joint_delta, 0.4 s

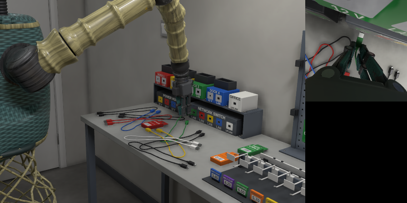R joints 125 18 27 98 -58 -39 50, 805 -148 852, 14 0 -99, -1 -100 0, 14. Torso joints 601. Base. Camera -367 -1544 1413, 56 79 -27, 82 -58 0

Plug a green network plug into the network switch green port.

R491501506482504491489486 B500500500
